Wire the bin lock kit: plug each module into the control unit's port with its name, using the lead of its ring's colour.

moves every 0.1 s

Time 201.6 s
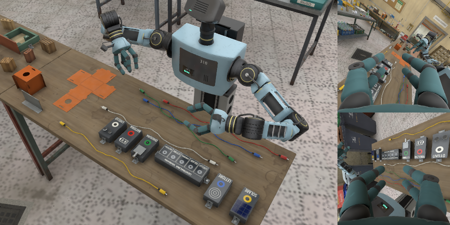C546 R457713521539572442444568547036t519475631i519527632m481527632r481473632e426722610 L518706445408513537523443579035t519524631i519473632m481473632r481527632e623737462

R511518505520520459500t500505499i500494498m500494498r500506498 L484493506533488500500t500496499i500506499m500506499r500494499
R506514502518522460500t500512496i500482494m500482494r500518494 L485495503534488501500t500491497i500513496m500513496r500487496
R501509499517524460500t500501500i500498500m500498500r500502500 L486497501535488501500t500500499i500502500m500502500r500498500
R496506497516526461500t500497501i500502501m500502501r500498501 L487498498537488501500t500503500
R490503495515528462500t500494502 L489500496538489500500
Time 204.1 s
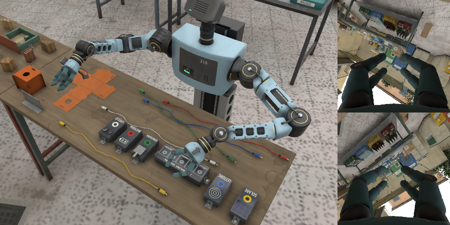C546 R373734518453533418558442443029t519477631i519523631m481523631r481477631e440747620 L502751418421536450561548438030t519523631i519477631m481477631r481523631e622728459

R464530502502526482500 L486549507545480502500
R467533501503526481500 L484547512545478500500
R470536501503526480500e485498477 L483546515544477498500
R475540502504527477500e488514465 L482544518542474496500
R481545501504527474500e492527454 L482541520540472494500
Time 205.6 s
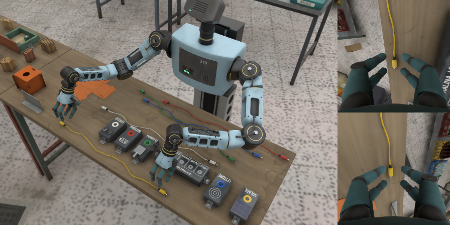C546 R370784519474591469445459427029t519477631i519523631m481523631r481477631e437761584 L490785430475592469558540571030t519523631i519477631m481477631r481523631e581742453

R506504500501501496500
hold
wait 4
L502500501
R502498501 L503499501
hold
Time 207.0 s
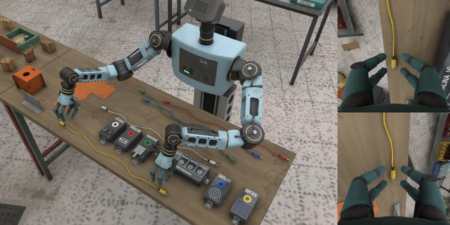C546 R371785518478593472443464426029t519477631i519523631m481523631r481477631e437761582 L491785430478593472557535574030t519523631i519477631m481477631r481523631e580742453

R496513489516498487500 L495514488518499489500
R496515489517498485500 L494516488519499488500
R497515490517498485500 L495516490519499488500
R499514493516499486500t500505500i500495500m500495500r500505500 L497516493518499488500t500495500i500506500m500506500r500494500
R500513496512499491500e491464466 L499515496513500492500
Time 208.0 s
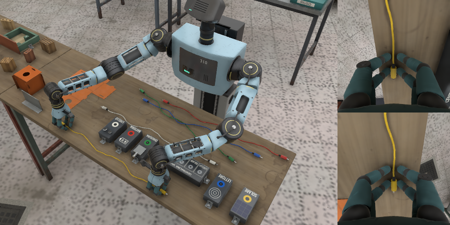C546 R369795515502600498441499419011t519487631i519514631m481515631r481485631e430743561 L488795426497600502560500580010t519513631i519487631m481485631r481514631e559739457

Rt500505500i500495500m500495500r500504500 Lt500495500i500506500m500506500r500494500
R501504499t500505500r500504500 Lt500495500i500506500m500501500r500499500
R501504499500500499500t500505500i500495500m500501500r500499500 Lt500495500i500506500
Rt500505500i500495500m500501500r500499500 Lt500495500i500506499
Rt500505500i500495500 Lt500495500i500506500
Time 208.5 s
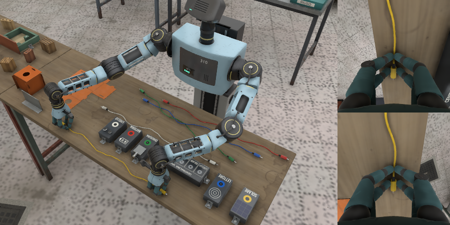C546 R369795515502600499441500419000t519493631i519509631m481513631r481485631e430742561 L488795426498600502560500580000t519508632i519493632m481486631r481513631e559739457

Rt500506500i500495500 Lt500494500i500507499
Rt500506499i500494499 Lt500493499
Rt500506499i500493499 Lt500493497i500509496m500507498r500493498
Rt500504498i500495498m500498499r500501499 Lt500487493i500518490m500516493r500484493
Rt500510495i500487494m500489496r500510496 Lt500482490i500526485m500524489r500476489
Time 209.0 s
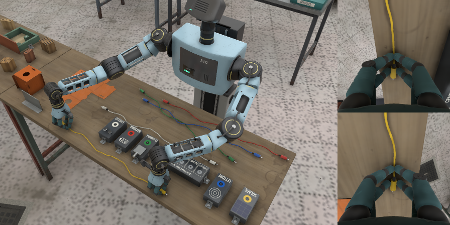C546 R369795515502600498441500419000t518494632i519509632m481514631r481485631e430742561 L488795426497600502560500580000t519506632i519493632m481487631r481512631e559739457

Rt500515492i500479489m500481492r500518492 Lt500482490i500527484m500524488r500476488
Rt500518490i500474485m500477489r500522490
Rm500479489
hold
Ri500475486
R501500500500500500500 L501501500
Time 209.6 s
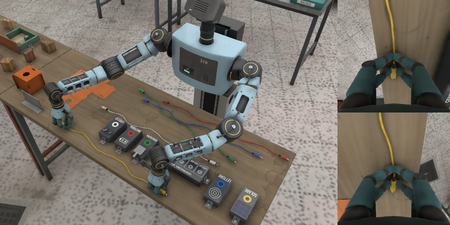C546 R369795515502600498441500420000t519495632i519508632m481511630r481487630e430742561 L488795426497600502560500580000t519505631i519494632m481488631r481512631e559739457

R502492500499500501500 L502494500499500500500
R502486500496499503500 L502487500497500502500
R503481502492498505500 L502482501493500505500
R504477504490498506500 L504478503488500508500e527499490
R504474505488500506500 L504476504485500511500
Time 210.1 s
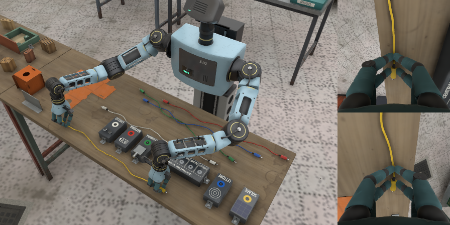C546 R369790515497599490442490419000t519495632i519508632m481511630r481488630e430747568 L488790426492599493559510580000t519505631i519494632m481488631r481512631e564739455

R503474503487501507500 L504476504484500512500
R503477501486502508500 L503478503485500511500
R503482501487501509500e507517522 L503482503488500509500
R502486502489501509500e509517517 L502486502492500506500
R502490503492500507500e508514510 L502490501495500504500
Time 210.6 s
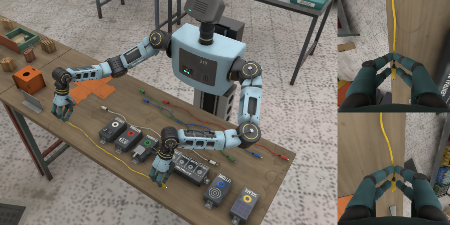C546 R369781515485595472443469424000t519495632i519508632m481511630r481488630e432753578 L489782427479595475556532576000t519505631i519494632m481488631r481512631e576739452

hold
hold
hold
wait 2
R502498500 L502499501
R502494500e500494498 L501495501e498494500
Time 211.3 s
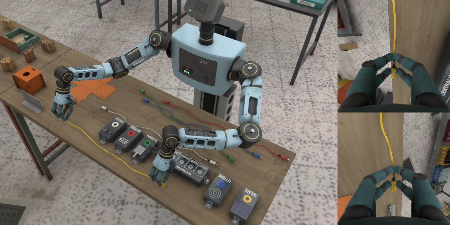C546 R369780515483594470444466424000t519495632i519508632m481511630r481488630e433755580 L489781426478594474556534575000t519505631i519494632m481488631r481512631e576739452

R501486500e500487498 L501487501e498486500
R501477501e499478498 L501478500e498478500
R501469501e499473498 L502470500e498473500
R502466501e499471498 L502467500e498471500
R502469500e499471498 L502469501e498471500
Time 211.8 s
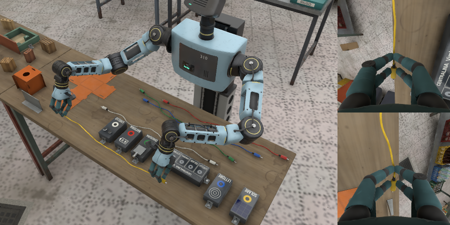C546 R369771515483594470444466424000t519495632i519508632m481511630r481488630e433747579 L489772426478594474556534575000t519505631i519494632m481488631r481512631e576730452

R502471500e499472499 L501471501e498472500
R501473500e500473499 L501473501e498473500
R501474501e500474499 L501474500e498474500
R501474501e500474498 L502475500e498475501
R502477501e501475499 L502478500e499476501
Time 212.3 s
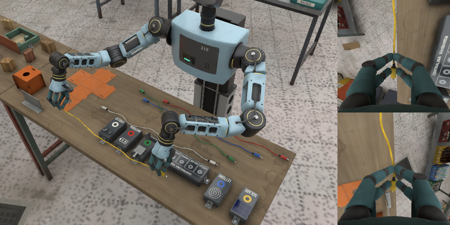C546 R369760515483594470444466424000t519495632i519508632m481511630r481488630e432736579 L489760426478594474556534575000t519505631i519494632m481488631r481512631e576719452

R502483501e502479499 L502484501e499480501
hold
hold
hold
hold
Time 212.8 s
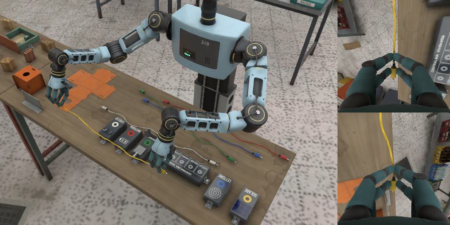C546 R369756515483594470444466424000t519495632i519508632m481511630r481488630e433731580 L489757427478594474556534575000t519505631i519494632m481488631r481512631e577714452

hold
hold
hold
B496504500
B490512500
L503498500500500500500 B482522500
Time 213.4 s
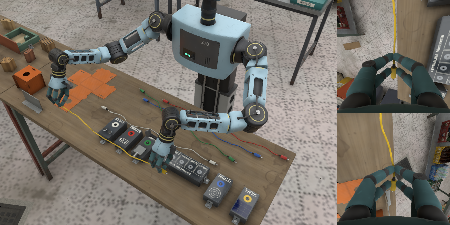C546 R371757515483594470444466424000t519495632i519508632m481511630r481488630e435731580 L490757427478594474556534575000t519505631i519494632m481488631r481512631e579714452

B475530500
B468537500
L504499501 B463543500
B460548500
B457552500
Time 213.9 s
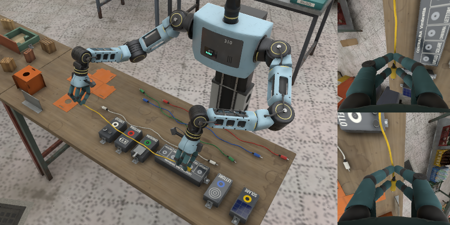C546 R398756518483594470444466424000t519495632i519508632m481511630r481488630e461731583 L517756429478594474556534575000t519505631i519494632m481488631r481512631e605714455

B456553500
B455553500
B457551500
B459549500
B463544500
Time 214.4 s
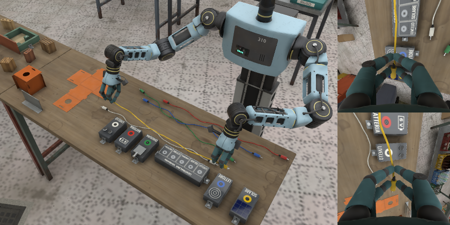C546 R433756521483594470444466424000t519495632i519508632m481511630r481488630e496731586 L552756433478594474556534575000t519505631i519494632m481488631r481512631e639714458

B468538500
B475530500
B482522500
B489513500
hold
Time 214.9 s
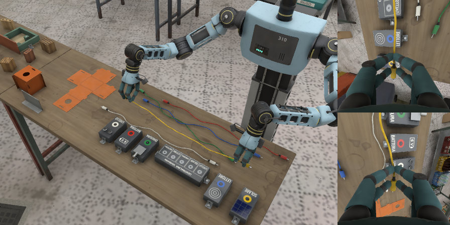C546 R452756523482594470444466424000t519495632i519508632m481511630r481488630e515731587 L571756434478594474556534575000t519505631i519494632m481488631r481512631e658714460

R498501501
hold
hold
hold
hold
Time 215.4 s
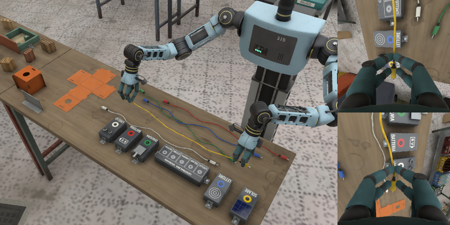C546 R451756523483594470444466424000t519495632i519508632m481511630r481488630e515731587 L570757434478594474556534575000t519505631i519494632m481488631r481512631e658714460

hold
hold
hold
hold
hold
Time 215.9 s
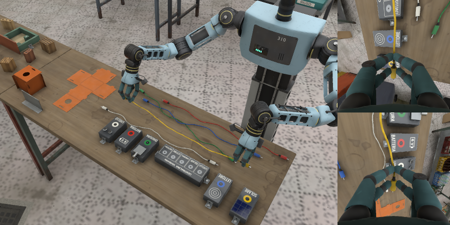C546 R451756523483594470444466424000t519495632i519508632m481511630r481488630e515731587 L570757434478594474556534575000t519505631i519494632m481488631r481512631e658714460

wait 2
R504498496499498500500
R509497488497494499500e498497497
R517494476495487498500e496493496
R527491464492481496500e493489494
R538487453489475493500e492486492
